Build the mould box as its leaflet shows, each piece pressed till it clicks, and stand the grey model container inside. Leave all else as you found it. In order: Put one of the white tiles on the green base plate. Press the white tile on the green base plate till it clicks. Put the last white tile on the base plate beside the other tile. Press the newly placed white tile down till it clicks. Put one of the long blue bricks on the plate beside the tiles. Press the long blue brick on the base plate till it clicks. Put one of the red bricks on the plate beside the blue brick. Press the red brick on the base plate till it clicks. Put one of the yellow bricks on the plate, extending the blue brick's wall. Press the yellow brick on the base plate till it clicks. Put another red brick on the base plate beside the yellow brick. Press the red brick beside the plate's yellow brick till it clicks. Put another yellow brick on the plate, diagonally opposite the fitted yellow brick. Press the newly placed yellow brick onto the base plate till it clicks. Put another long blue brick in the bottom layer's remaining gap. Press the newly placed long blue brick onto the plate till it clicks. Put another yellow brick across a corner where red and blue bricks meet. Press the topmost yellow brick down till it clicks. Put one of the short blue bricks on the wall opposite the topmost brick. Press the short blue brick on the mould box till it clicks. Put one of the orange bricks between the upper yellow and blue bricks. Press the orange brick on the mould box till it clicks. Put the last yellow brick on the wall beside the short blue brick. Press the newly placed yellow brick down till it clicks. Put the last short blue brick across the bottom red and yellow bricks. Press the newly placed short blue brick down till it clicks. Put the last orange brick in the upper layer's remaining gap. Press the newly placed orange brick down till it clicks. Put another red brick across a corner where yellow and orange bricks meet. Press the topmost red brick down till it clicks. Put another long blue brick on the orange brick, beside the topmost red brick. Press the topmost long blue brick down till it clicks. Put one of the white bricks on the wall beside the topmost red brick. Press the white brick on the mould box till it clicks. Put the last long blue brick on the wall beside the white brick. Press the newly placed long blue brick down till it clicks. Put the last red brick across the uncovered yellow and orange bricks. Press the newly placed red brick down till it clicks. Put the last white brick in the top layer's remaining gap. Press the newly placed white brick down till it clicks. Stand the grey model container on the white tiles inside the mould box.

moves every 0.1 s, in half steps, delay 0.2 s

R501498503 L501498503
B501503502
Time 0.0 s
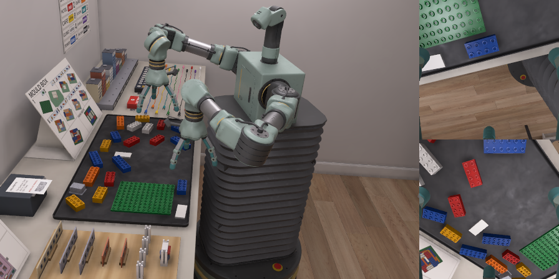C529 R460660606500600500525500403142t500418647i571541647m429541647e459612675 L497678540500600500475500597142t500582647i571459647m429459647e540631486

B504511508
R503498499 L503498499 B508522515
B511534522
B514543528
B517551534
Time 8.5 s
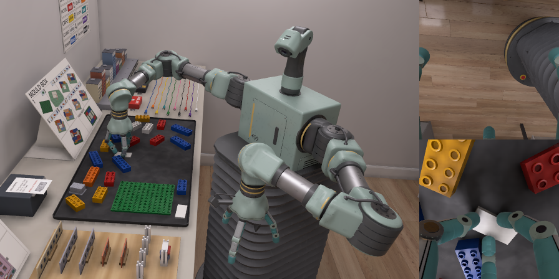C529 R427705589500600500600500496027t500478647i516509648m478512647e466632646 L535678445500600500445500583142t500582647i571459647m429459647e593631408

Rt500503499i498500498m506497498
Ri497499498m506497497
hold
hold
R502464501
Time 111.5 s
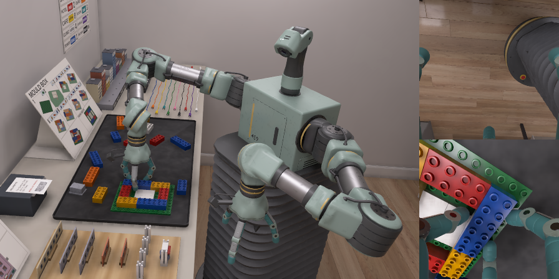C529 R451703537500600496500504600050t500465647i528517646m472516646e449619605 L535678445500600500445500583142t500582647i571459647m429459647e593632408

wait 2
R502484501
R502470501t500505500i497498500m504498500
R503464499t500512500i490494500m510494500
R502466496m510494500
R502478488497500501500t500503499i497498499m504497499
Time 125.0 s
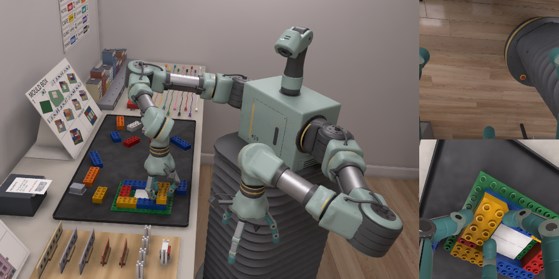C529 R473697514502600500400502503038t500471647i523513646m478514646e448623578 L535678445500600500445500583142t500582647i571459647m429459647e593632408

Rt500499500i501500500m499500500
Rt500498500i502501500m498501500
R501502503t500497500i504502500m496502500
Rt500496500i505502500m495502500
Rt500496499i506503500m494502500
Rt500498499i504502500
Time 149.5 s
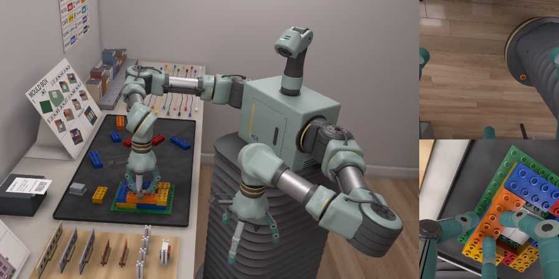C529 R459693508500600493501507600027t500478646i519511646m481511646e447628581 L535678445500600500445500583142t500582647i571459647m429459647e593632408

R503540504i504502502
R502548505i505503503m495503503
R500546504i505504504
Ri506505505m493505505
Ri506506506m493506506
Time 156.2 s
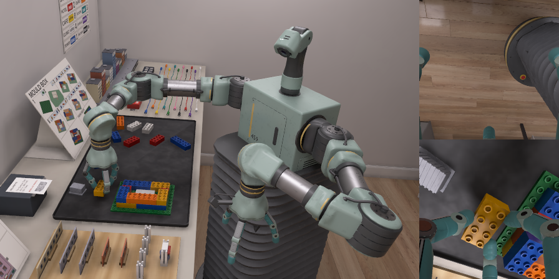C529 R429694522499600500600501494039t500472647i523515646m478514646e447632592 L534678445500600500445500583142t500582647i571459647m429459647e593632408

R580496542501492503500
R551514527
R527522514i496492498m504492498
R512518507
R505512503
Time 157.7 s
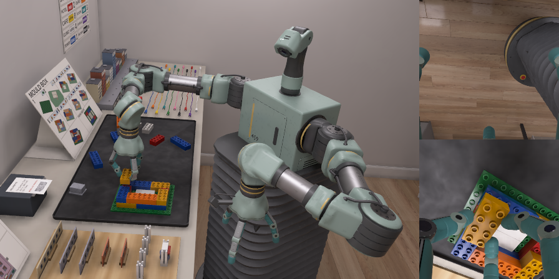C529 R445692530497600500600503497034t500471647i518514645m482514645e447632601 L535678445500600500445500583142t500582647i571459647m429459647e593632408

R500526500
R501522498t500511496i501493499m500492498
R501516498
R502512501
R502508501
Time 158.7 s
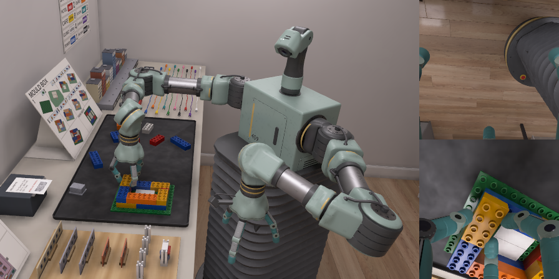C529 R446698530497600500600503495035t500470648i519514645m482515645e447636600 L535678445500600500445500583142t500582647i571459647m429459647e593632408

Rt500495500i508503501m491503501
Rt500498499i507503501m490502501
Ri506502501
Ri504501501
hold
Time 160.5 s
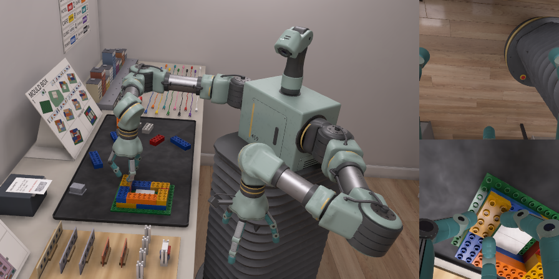C529 R443692530494600500600506498026t500478645i518510645m483510645e447632601 L535678445500600500445500583142t500582647i571459647m429459647e593632408

R495518502t500500501i501501501m498501501
R499528502t500500501i499500500m500500501
R502536501t500497502i505503503m494503503
R502538501t500498501m496502502
R501546503i504503503m494503503
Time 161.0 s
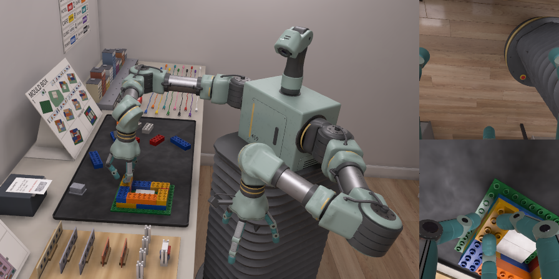C529 R441695530492600500600508498021t500479646i516509644m485509644e447634601 L535678445500600500445500583142t500582647i571459647m429459647e593632408

Rm494504503
R498540504i505505505m492506505
Ri505506506m491507506
Ri505507506m490508506
Ri506508507m489508507
Ri506509507m488509507
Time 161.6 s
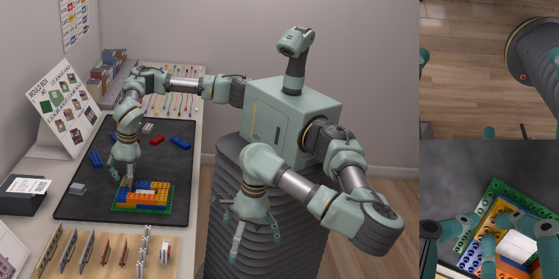C529 R441696530492600500600508498021t500478647i517507643m486507643e447635600 L535678445500600500445500583142t500582647i571459647m429459647e593632408

R497516505i507509508m486510508
R495478504i508510508m485510508
R491444518500498500500i509510508m484511508
R489418542500494500500i510509506
R485416580498490499500t500493500i513507501m483508501
R477442621498486499500t500485500i512504497m491503497
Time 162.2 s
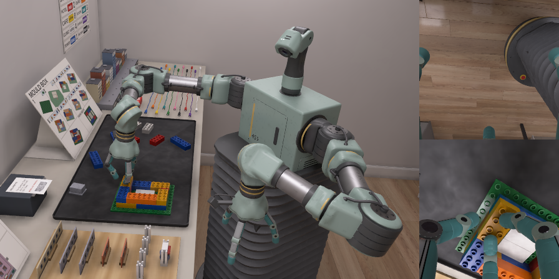C529 R440692531493600501600507499037t500478647i522517651m475517651e448630602 L534678445500600500445500583142t500582647i571459647m429459647e593632408

R469472649499482497500i507501495m497500495
R461490663500480496500t500491500i503499496m501498496
R461496665503478495500
R460498666503476495500i500499499m501499499
R462498666502474496500
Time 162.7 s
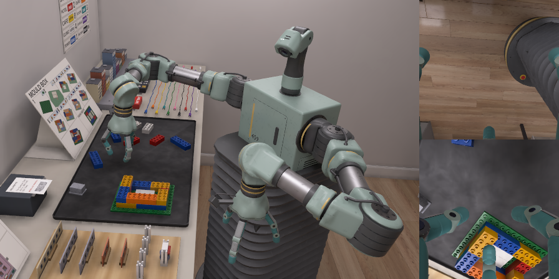C529 R434683557494600499599506510059t500463647i532520647m467519647e456627628 L535678445500600500445500583142t500582647i571459647m429459647e593632408

R464498667502474496500
R462498666502474496500
R462498666502474496500
R461504665502476496500
R463512664502478496500
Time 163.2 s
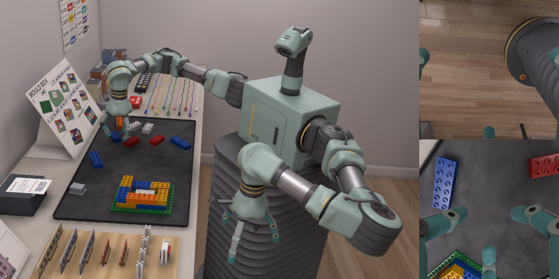C529 R425683590497600499596503527059t500463647i532519646m467519646e469630650 L535678445500600500445500583142t500582647i571459647m429459647e593632408

R468530642502482496500
R479556609501486498500
R486568569503492499500
R495564536
R500544513502498501500
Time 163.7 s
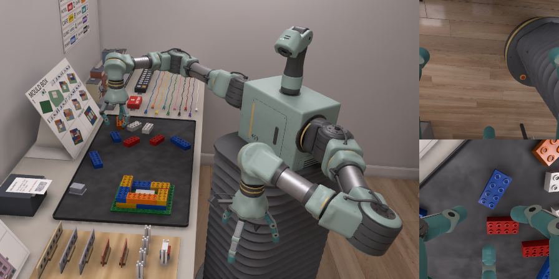C529 R418689619500600499592500540059t500463647i532519646m467519646e478634659 L534678446500600500445500583142t500582647i571459647m429459647e593632408

R503524504
R502508501
hold
hold
hold
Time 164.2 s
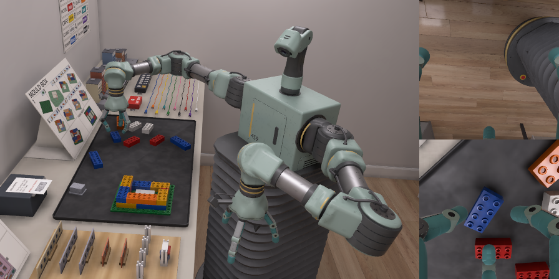C529 R418697622500600500591500541059t500463647i532519646m467519646e478635659 L534678445500600500445500583142t500582647i571459647m429459647e593632408

R503496499
hold
R504496497
R504494497
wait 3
R503504499
R504512497
R504524497
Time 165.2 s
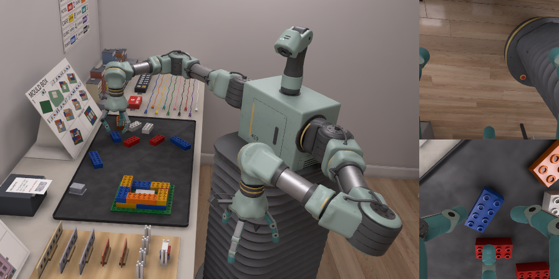C529 R418697622500600500591500541059t500463647i532519646m467519646e478635659 L534678445500600500445500583142t500582647i571459647m429459647e593632408

R503530499
R503532499
R502526501
R503516499
hold
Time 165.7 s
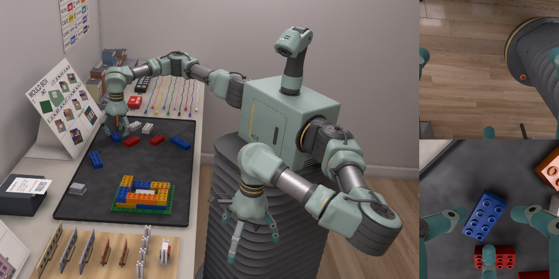C529 R418703622500600500591500541059t500463647i532519646m467519646e477636658 L534678445500600500445500583142t500582647i571459647m429459647e593632408

R503500499
Rt500505499i497498500m503498500
Rt500513499i490494500m510494500
Rt500512500
Rt500511500i490494500m510494500
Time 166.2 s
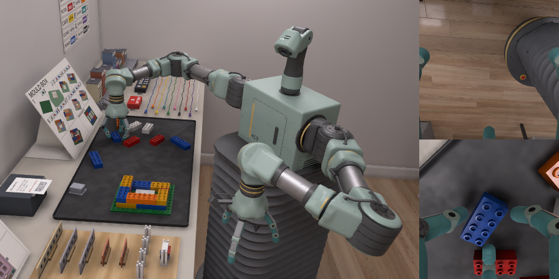C529 R418704622500600500591500541051t500467646i529517646m470517646e477636658 L534678445500600500445500583142t500582647i571459647m429459647e593632408

Rt500501499i499499499m501499499
Rt500504497i496496497m504496497
Rt500507496i493494496m507494496
Rt500508497i494494497m506494497
Rt500510497i495494498m505494498
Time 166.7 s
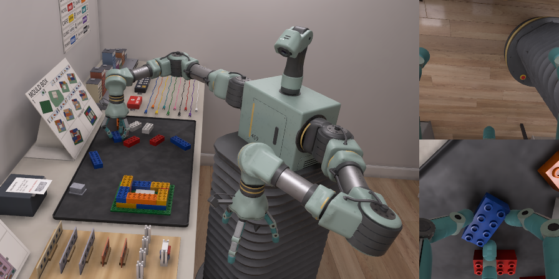C529 R418704622500600500591500541040t500471646i523515645m477514645e477636658 L534678445500600500445500583142t500582647i571459647m429459647e593632408

Ri498494499m502494499
Rt500509498
Ri499493499
hold
R504476497
R506442494i494496498m505496498
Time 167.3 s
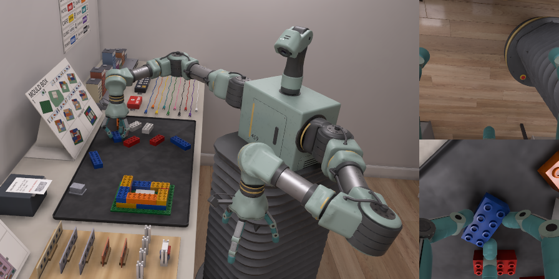C529 R418704622500600500591500541037t500471647i521513645m479514645e477636658 L534678445500600500445500583142t500582647i571459647m429459647e593632408

R518412474500502500500
R541400440500506500500
R565416403500510500500
R581446376499514502500e479480480 Le499500502
R591474362500518500500
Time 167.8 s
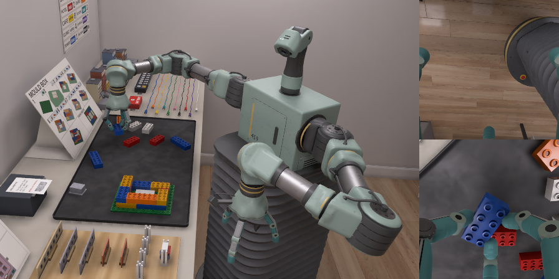C529 R423690614500600500592500539036t500471647i520514645m480514645e478634659 L534678446500600500445500583142t500582647i571459647m429459647e593632408

R596488356500520500500
R599496355500520500500
R599498355499522502500e440478430
R600498354499522502500e430478411
R599496355497524501500e426480395
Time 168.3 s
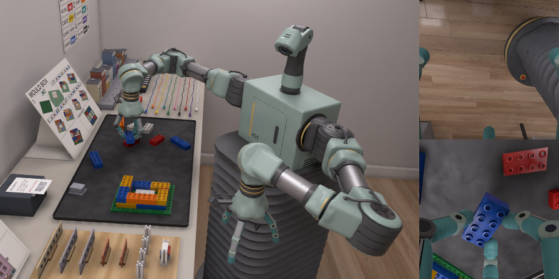C529 R441687585499600500596501526036t500471647i520514645m480514645e469630650 L534678445500600500445500583142t500582647i571459647m429459647e593632408

R598496353498524499500e422482377
R598498353498524499500e423492360
R597498355498522499500e429494338
R597498355497520501500
R592498363497518501500
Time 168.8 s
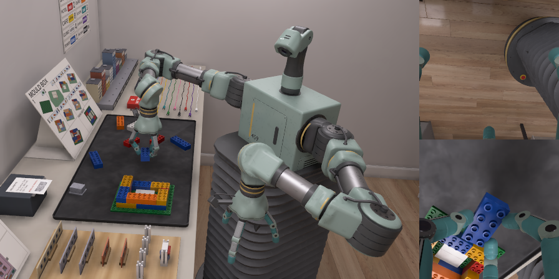C529 R461687555498600500599502510036t500471647i520514645m480514645e454627625 L534678445500600500445500583142t500582647i571459647m429459647e593632408

R586498376499516502500
R567502402500512500500
R546512434
R525520466498504499500
R512520486
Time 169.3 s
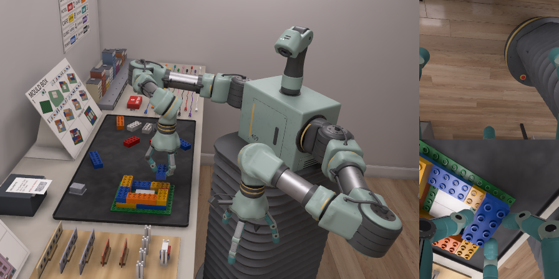C529 R476688531497600501600503500036t500471647i520514645m480514645e447628594 L535678445500600500445500583142t500582647i571459647m429459647e593632408

R505514498
hold
R502502501
hold
hold
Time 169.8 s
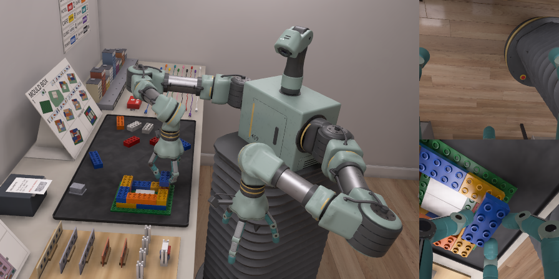C529 R478691529497600500600503500036t500471647i520514645m480514645e447630591 L535678445500600500445500583142t500582647i571459647m429459647e593632408

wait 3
R500498504
R500500504
hold
hold
R501498503
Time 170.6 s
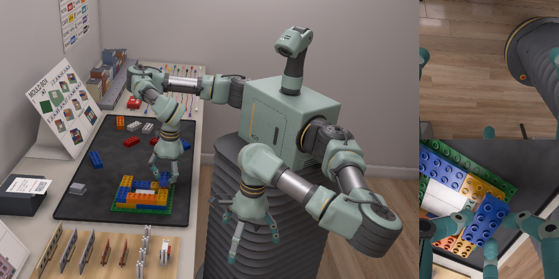C529 R478691530497600500600503500036t500471647i520514645m480514645e447630592 L535678445500600500445500583142t500582647i571459647m429459647e593632408

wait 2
R501498503
R502502505500502500500
R502510505
R503520504
R502524501
R500524500
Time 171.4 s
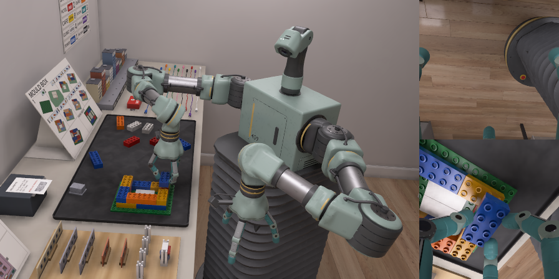C529 R478693530497600500600503499036t500471647i520514645m480514645e447632592 L535678445500600500445500583142t500582647i571459647m429459647e593632408

R500520500
R502516501
R502510501
R502506501t500506498i497496499m503496499
Rt500502499i499499499m501499499
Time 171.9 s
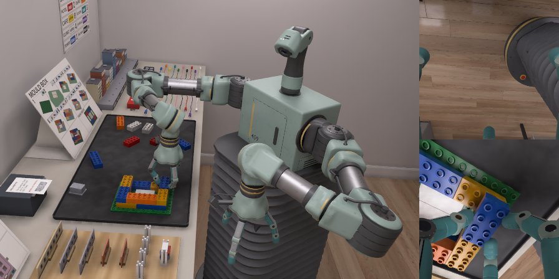C529 R477697530497600500600503499036t500471647i520514645m480514645e447634592 L535678445500600500445500583142t500582647i571459647m429459647e593632408

Rt500499500i501500500m499500500
Rt500498500i502501500m498501500
Rt500497500i504502500m496502500
Rt500496500i505502500m495502500
Rt500496500i507502501m493502501
Rt500498499i506501501
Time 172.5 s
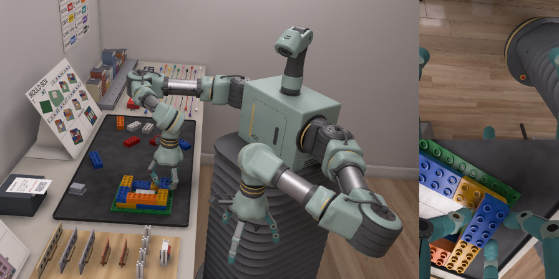C529 R478698530497600500600503499043t500467647i523516645m477516645e447635592 L535678445500600500445500583142t500582647i571459647m429459647e593632408

Ri505501501m496501501
Rm497500501
hold
Rt500500501
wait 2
R501486503
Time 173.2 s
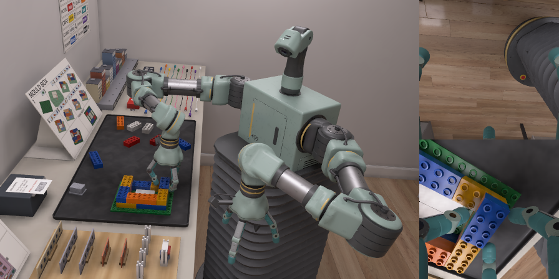C529 R478698530497600500600503499052t500465647i529518646m471517646e447635592 L535678445500600500445500583142t500582647i571459647m429459647e593632408

R501472503t500505499i497498500m503498500
R499464502t500513499i491494500m510494500
R496466503499500502500i491494500m510494500
R489478503500500504500t500502499i498498499m503498499
R480488503501500507500t500505498i493496497m507496497
R478496502501500507500t500499500i500500501m501500500
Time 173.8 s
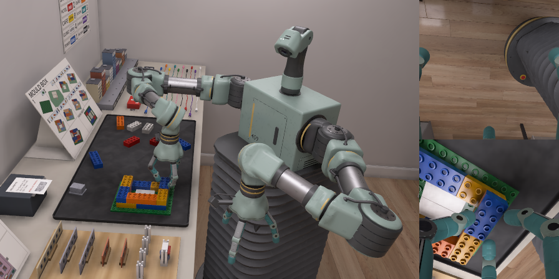C529 R477693530497600500600503499033t500477646i522513646m479512647e447631592 L535678445500600500445500583142t500582647i571459647m429459647e593632408

R480502503501500507500t500504500i496498500m505497499
R487512502t500505499i494496498m507496498
R494520503t500506498i492495496m508495497
R499530502t500498501i501500501m498501501
R501534503t500500501i499500501m500500501
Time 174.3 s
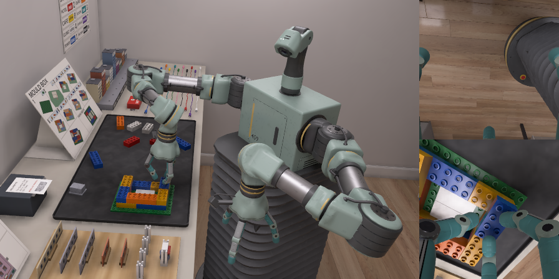C529 R473693530493600500600507499022t500480645i517510645m485509644e447631593 L535678445500600500445500583142t500582647i571459647m429459647e593632408

R504536502t500501500i499499500m501500500
R503540504i498500501
R501540503t500498502i505506505m493506505
Rt500496502i506508507m493507506
Ri507509507m492509506
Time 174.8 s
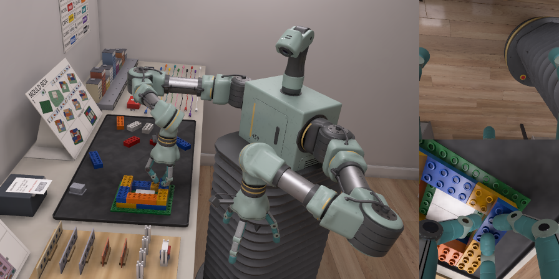C529 R474697530492600500600508499016t500482645i514505641m487505641e447633593 L535678445500600500445500583142t500582647i571459647m429459647e593632408

R495534504i508510508m491510507
Ri509511509m490511508
Ri510512509m488511508
R495514504i511513510m487512509
R494476503i512513510m485513509
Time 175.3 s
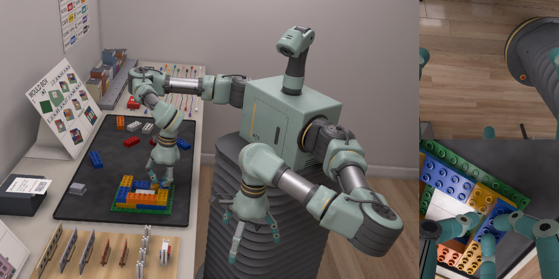C529 R474697530492600500600508499019t500478647i515506642m487506642e447633593 L535678445500600500445500583142t500582647i571459647m429459647e592632408

R486448522i513513509m484514509
R477432551500498500500i514511507m484511507
R464434590t500493500i517510502m484508502
R451454623498496499500t500485500i512504497m491502497
R440478643498494499500t500486500i505499495m497498495
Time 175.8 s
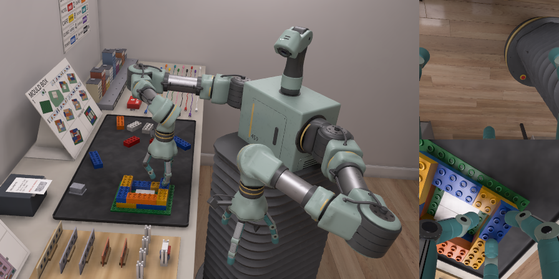C529 R470690534493600501600507499044t500478647i526520652m471521652e448627601 L534678445500600500445500583142t500582647i571459647m429459647e593632408

R435494653499492497500i500496496m501497496
R432498654501492498500
R432498654502494496500i499498499m501499499
R435496653501494498500
R435498653501492498500
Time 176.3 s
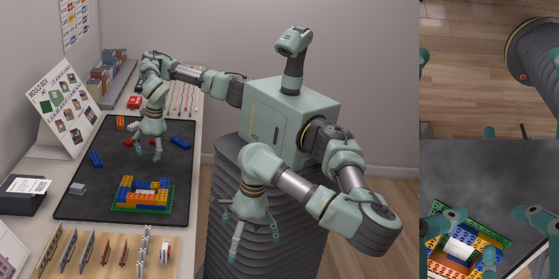C529 R457686563494600499600506504060t500463647i533519647m467519647e460628637 L534678445500600500445500583142t500582647i571459647m429459647e593632408

R434498655501492498500
R434500655502492496500
R434498655502492496500
R434498655502492496500
R435498653501492498500
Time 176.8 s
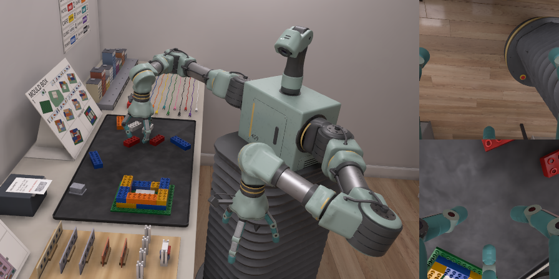C529 R443686594497600499600503508058t500463647i532519647m468519647e478633659 L535678445500600500445500583142t500582647i571459647m429459647e593632408

R435498653503492499500
R435498653503492499500
R434496655503492499500e519508512
R435498653501492498500e505504503
R435502653501492498500e493500496
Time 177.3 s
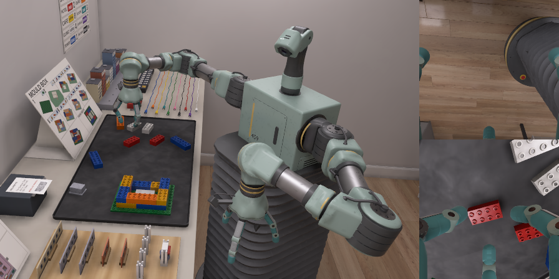C529 R429686625499600499599501514058t500463647i532519647m468519646e488636666 L534678445500600500445500583142t500582647i571459647m429459647e593632408

R442516635e485496490
R455542607e481498488
R470556570504496502500e485500490
R485556537e489502492
R494540515e494502494
